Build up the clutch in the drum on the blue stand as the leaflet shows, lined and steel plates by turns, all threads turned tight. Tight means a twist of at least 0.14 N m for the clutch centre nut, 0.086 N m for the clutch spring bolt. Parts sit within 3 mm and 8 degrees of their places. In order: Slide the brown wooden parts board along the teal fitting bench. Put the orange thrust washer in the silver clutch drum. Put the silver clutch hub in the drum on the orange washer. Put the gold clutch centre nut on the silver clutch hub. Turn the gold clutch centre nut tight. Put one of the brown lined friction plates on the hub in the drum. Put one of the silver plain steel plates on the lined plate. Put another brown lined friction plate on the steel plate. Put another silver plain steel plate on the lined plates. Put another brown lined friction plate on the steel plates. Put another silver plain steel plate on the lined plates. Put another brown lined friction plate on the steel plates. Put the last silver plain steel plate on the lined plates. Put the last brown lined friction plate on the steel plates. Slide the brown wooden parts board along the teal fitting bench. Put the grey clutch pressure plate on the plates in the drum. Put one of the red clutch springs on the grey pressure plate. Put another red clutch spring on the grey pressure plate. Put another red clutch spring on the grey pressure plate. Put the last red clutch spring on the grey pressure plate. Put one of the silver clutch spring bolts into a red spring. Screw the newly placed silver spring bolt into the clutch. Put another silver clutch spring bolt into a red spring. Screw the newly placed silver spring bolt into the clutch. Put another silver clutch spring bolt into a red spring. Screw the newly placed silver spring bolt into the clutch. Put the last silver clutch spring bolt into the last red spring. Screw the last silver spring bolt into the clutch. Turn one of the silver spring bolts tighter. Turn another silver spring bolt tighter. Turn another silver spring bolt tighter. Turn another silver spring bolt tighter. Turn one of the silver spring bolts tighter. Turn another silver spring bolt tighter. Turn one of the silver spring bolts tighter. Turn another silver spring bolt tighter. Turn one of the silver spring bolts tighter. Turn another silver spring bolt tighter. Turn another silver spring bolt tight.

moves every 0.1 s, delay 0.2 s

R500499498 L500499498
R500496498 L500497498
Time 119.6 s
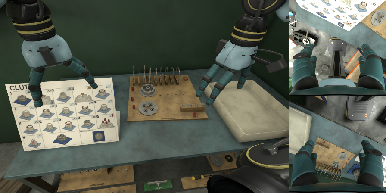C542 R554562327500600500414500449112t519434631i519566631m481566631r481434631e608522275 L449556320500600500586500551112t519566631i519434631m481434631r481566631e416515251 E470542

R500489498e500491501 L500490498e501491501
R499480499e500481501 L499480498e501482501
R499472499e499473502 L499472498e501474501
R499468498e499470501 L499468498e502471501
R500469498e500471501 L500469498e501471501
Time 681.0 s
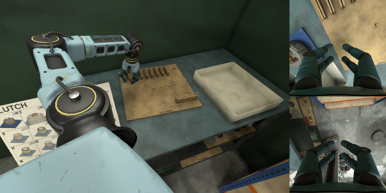C549 R615591226500600500525500403015t519484631i519515631m481516631r481484631e596548153 L485625394487599510599513497021t519519631i519481631m481482631r481518631e436553342 E558549

L582505498506441480500
L582505495505441479500
L581505492503441479500e546501515
L580504489502441478500
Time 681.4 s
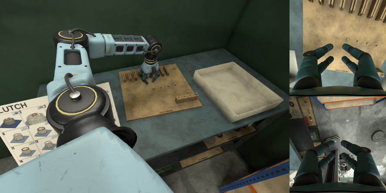C549 R615591226500600500525500403015t519484631i519515631m481516631r481484631e596548153 L511627394499599515582493557021t519519631i519481631m481482631r481518631e450554349 E558549

L579504488500441478500
L578504487498441477500
L578505486496442476500
L577505486495443475500
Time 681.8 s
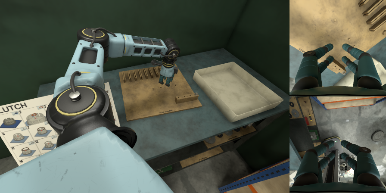C549 R615591226501600500525500403015t519484631i519515631m481516631r481484631e596548153 L536629392510598519530479593021t519519631i519481631m481482631r481518631e465555352 E558549

L573504486494446476500
L567504488493451478500
L559503491493458480500
L550503494494464483500e540507492
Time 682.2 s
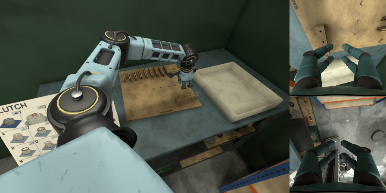C549 R615591226500600500525500403015t519484631i519515631m481516631r481484631e596548153 L560630388521595524467484593021t519519631i519481631m481482631r481518631e480558352 E558549

L536502496496474487500
hold
hold
hold
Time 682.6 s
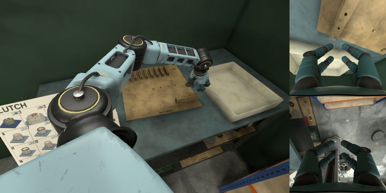C549 R615591226500600500525500403015t519484631i519515631m481516631r481484631e596548153 L575631386527593526434498575021t519518631i519481631m481482631r481518631e489560350 E558549

hold
hold
hold
hold
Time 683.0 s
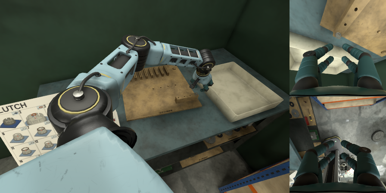C549 R615590226500600500525500403015t519484631i519515631m481516631r481484631e596548153 L577631386528592527431500573021t519518631i519481631m481482631r481518631e490560350 E558549

hold
L499499500
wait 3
L499507500
L499515500500501500500
L499520499
L499522499
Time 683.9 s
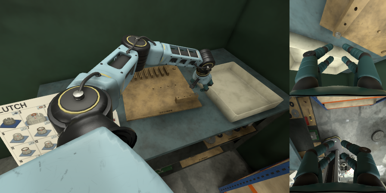C549 R615590226500600500525500403015t519484631i519515631m481516631r481484631e596548153 L577632387528592527431500573021t519518631i519481631m481482631r481518631e490560350 E558549

L498520499500501500500
L498517499
L498511499
L499506499
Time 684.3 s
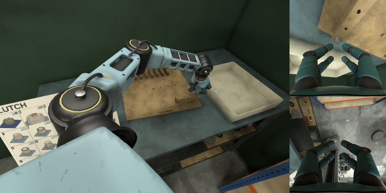C549 R615590226500600500525500403015t519484631i519515631m481516631r481484631e596548153 L577639387528592527432500573021t519518631i519481631m481482631r481518631e492563349 E558549

hold
hold
hold
Lt500495500i500505500m500505500r500495500
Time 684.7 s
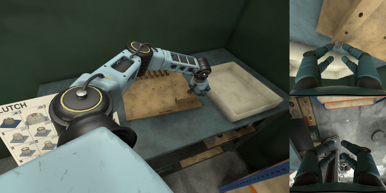C549 R615590226500600500525500403015t519484631i519515631m481516631r481484631e596548153 L576641387528592527432500574021t519518631i519481631m481482631r481518631e492564349 E558549

hold
Lt500495500i500505500m500505500r500495500
Lt500495500i500505500m500505500r500495500
Lt500495500i500501500m500505500r500495500
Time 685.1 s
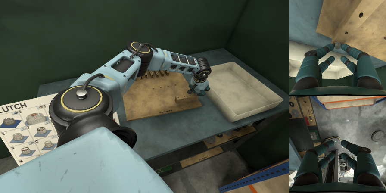C549 R615590226500600500525500403015t519484631i519515631m481516631r481484631e596548153 L576641387528592527432500574013t519514631i519485631m481486631r481514631e492564349 E558549

Lt500499500m500505500r500495500
Lm500505500r500495500
Lt500500499i500501499m500505500r500495500
Lm500505500r500495500
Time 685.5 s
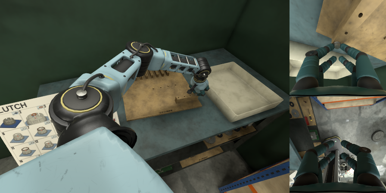C549 R615590226500600500525500403015t519484631i519515631m481516631r481484631e596548153 L576641387528592527432500574012t519513632i519485632m481491631r481509631e492564349 E558549

Lt500492497i500511496m500508496r500492496
Lt500491497i500513496m500509495r500491495
Lt500490496i500514495m500509494r500490494
Lt500489496i500514495m500510495
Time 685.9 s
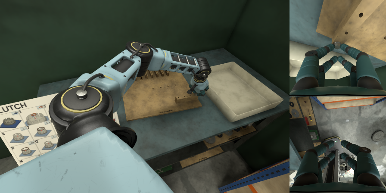C549 R615590226500600500525500403015t519484631i519515631m481516631r481484631e596548153 L576641387528592527432500574011t519513631i519486631m481494631r481506631e492564349 E558549

Lt500488495i500515493m500511494r500489494
Li500517493m500512494r500488494
Lt500487494i500518492m500514493r500487493
Lt500486494
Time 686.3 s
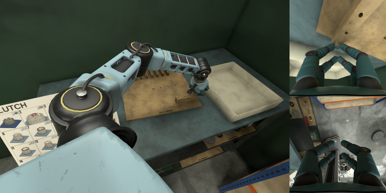C549 R615590226500600500525500403015t519484631i519515631m481516631r481484631e596548153 L576641387529592526433500574010t518513632i519487631m481494630r481505630e492564349 E558549

L499498499
L499488499t500485493i500519491m500516491r500485491
L499474499t500484493i500521490m500517490r500483490
L498455499i500522489m500519489r500481489
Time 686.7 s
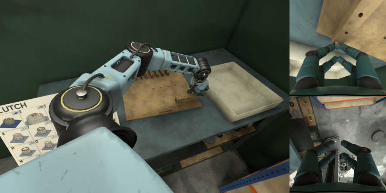C549 R615590226500600500525500403015t519484631i519515631m481516631r481484631e596548153 L576640387528592526432500574007t518511631i519488630m481494630r481505630e492564349 E558549

L495441500500499500500
L486435501499496500500t500483492i500525487m500521487r500479487
L475435504498493500500m500522487r500478487
L457444508497488501500t501482491i500527485m500523486r500477486
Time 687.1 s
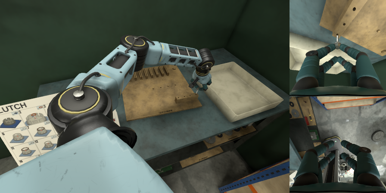C549 R615590226500600500525500403015t519484631i519515631m481516631r481484631e596548153 L575625387528592527432500573007t518511631i519488630m481495630r481505630e487558351 E558549

L441455513495484502500t501481491m500524485r500476485
L428470518495480502500t500481490i500529483m500525484r500475484e448488503
L420483522495478502500t500480490i500530483m500526483r500474483e445492500
L416492524495477502500t500479489i500531481m500527482r500473482
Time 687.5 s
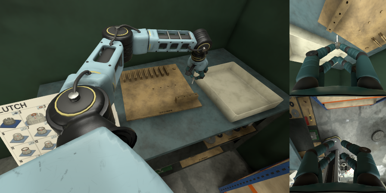C549 R615591226500600500525500403015t519484631i519515631m481516631r481484631e596548153 L560610390524593527422502562007t519511631i519488630m481495630r481505630e473553353 E558549

L414497525495476503500i500532480m500528481r500473481
L413499524496476503500t500478488i500533479m500529480r500472480
L413499523496475503500i500534478m500529479r500471479
L412499520497475503500t500477487m500530478r500470478
